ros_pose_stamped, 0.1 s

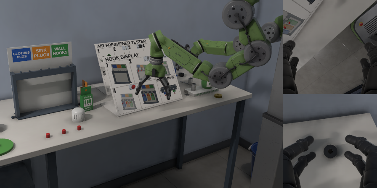R 819 -121 72, 71 -6 -70, -8 -100 1, 59, tips 18 -38 147, 18 37 146, -18 38 147, -18 -38 146. L 350 397 136, 7 0 -100, -67 -74 -5, 126, tips 18 74 147, 18 -74 147, -18 -74 147, -18 74 147. Base. Camera -831 1150 691, 80 -47 -37, -49 -87 3
right_pose: {position: {x: 0.8186, y: -0.1211, z: 0.0718}, orientation: {x: 0.920, y: -0.036, z: 0.389, w: 0.018}}
right_gripper: {position: 0.0592}
right_thumb: {thumb_x: 0.0184, thumb_y: -0.0378, thumb_z: 0.1468}
right_index: {index_x: 0.0184, index_y: 0.0374, index_z: 0.1463}
right_middle: {middle_x: -0.0184, middle_y: 0.0382, middle_z: 0.1466}
right_ring: {ring_x: -0.0184, ring_y: -0.0382, ring_z: 0.1463}
left_pose: {position: {x: 0.3498, y: 0.3972, z: 0.1356}, orientation: {x: -0.933, y: 0.359, z: -0.032, w: 0.013}}
left_gripper: {position: 0.1261}
left_thumb: {thumb_x: 0.0184, thumb_y: 0.0740, thumb_z: 0.1466}
left_index: {index_x: 0.0184, index_y: -0.0741, index_z: 0.1465}
left_middle: {middle_x: -0.0184, middle_y: -0.0741, middle_z: 0.1465}
left_ring: {ring_x: -0.0184, ring_y: 0.0741, ring_z: 0.1465}
base: {forward: 0.0000, left: 0.0000, turn_left: 0.000}

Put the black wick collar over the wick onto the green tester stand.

right_pose: {position: {x: 0.8196, y: -0.1217, z: 0.0726}, orientation: {x: 0.920, y: -0.036, z: 0.389, w: 0.018}}
right_gripper: {position: 0.0595}
right_thumb: {thumb_x: 0.0184, thumb_y: -0.0377, thumb_z: 0.1469}
right_index: {index_x: 0.0184, index_y: 0.0377, index_z: 0.1463}
right_middle: {middle_x: -0.0184, middle_y: 0.0389, middle_z: 0.1466}
right_ring: {ring_x: -0.0184, ring_y: -0.0383, ring_z: 0.1462}
left_pose: {position: {x: 0.3500, y: 0.3976, z: 0.1278}, orientation: {x: -0.933, y: 0.359, z: -0.032, w: 0.013}}
base: {forward: 0.0000, left: 0.0001, turn_left: 0.000}
